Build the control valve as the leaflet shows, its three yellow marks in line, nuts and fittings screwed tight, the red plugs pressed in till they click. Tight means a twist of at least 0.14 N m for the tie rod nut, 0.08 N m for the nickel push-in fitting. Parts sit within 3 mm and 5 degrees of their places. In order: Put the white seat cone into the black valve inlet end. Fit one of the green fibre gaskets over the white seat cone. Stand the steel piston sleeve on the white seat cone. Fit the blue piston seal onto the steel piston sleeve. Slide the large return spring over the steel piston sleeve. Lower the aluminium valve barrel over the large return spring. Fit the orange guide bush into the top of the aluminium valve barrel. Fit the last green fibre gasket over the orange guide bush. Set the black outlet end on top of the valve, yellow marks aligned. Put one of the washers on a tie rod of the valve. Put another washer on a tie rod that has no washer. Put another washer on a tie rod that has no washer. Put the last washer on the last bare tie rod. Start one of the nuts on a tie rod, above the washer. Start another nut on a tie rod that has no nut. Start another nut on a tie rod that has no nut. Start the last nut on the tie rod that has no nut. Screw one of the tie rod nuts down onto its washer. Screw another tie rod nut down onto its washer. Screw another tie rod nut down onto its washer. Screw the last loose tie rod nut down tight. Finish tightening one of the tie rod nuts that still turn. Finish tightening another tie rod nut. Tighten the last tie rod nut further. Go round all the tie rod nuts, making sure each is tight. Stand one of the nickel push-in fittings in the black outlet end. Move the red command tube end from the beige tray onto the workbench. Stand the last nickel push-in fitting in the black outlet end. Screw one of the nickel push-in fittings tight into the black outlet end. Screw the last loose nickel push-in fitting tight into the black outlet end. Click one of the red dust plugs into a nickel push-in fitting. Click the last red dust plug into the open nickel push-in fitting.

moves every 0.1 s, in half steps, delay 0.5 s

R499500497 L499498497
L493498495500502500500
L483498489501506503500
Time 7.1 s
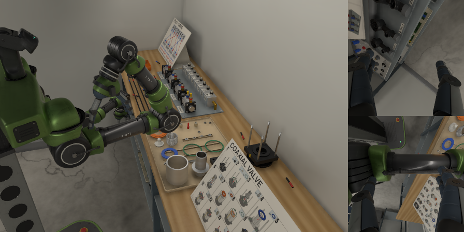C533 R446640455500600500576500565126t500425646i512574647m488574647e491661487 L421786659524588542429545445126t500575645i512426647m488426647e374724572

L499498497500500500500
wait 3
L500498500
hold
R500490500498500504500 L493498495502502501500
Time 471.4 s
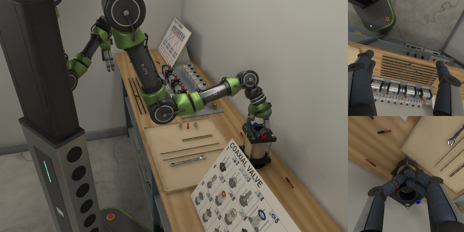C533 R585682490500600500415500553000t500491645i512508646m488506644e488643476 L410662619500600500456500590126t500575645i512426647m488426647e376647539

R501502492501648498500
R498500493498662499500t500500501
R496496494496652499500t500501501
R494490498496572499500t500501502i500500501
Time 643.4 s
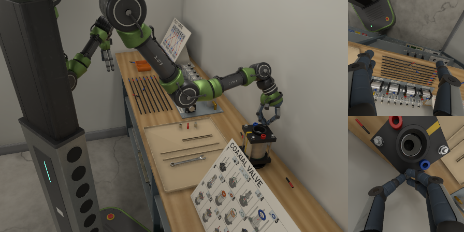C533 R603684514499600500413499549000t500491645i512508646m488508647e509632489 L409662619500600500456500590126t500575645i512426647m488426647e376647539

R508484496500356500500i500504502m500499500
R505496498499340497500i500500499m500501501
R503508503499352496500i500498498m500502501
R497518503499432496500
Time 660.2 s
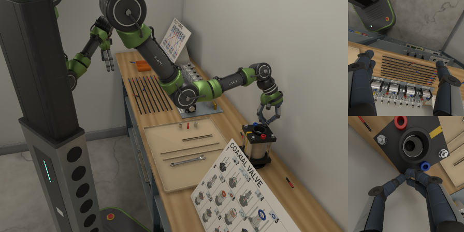C533 R603683514499600500405499531000t500491645i512508647m488507646e507634487 L409662619500600500456500590126t500575645i512426647m488426647e376647539

R496488499496476501500m500505503
R501482498498396499500i500500499m500503501
R504482495498356499500m500500499
R505494498499340497500m500498498
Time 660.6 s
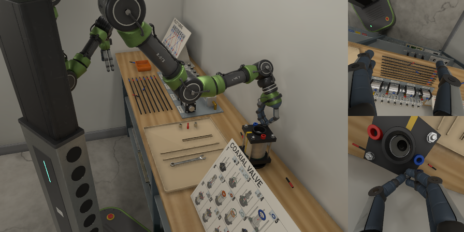C533 R602684514500600502439498580000t500491645i512508647m488505645e513628492 L409662619500600500456500590126t500575645i512426647m488426647e376647539

R503508503499352496500m500497498
R499518504499432496500
R496518501499528496500
R498510495499606497500m500498499
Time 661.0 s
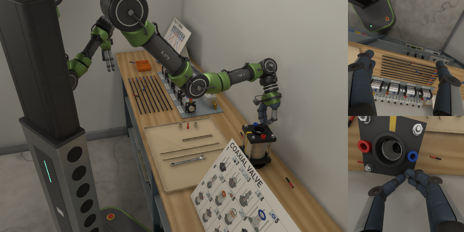C533 R603684514499600501451498587002t500491645i512508647m488511649e515627493 L410662619500600500456500590126t500575645i512426647m488426647e376647539

R499502489500646500500i500501501
R497500490498662499500t500501500i500503503m500497500
R492496493496652499500t500502500i500503504
R492482497496572499500i500503504m500495500
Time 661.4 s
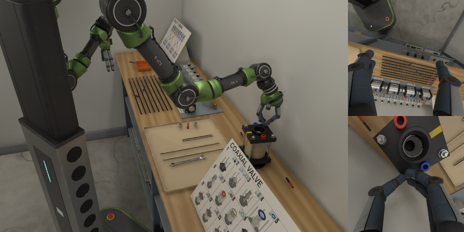C533 R603684514499600500405499531001t500491645i512508646m488509647e507634487 L409662619500600500456500590126t500575645i512426647m488426647e376647539

R496470499496476499500t500503500i500505503m500495499
R501468498498396499500t500501500i500505502m500495498
R502474488500358500500t500499500i500501499m500496497
R493484458501346498500i500498498m500501500
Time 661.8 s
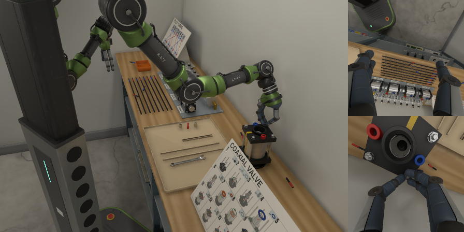C533 R603685514499600502440498580001t500490645i512507646m488509647e514628492 L409662619500600500456500590126t500575645i512426647m488426647e376647539

R484492429499348497500m500503501
R480498430499382496500i500498498m500504501
R480504453499428496500i500499499
R484504478
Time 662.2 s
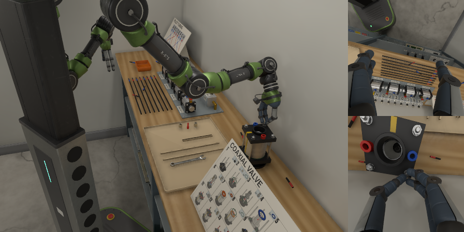C533 R603682514499600501451499587000t500493646i512511649m488505647e515627493 L410662619500600500456500590126t500575645i512426647m488426647e376647539

R490504492
R494500498501496498500
hold
hold
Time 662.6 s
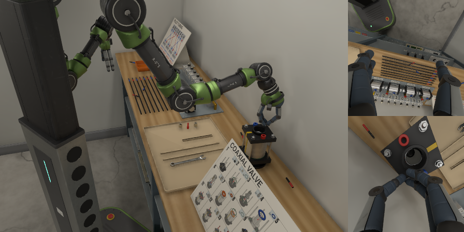C533 R601680507498600500404498527000t500491646i512509647m488506646e504636483 L409662619500600500456500590126t500575645i512426647m488426647e376647539

hold
hold
R498498499
hold
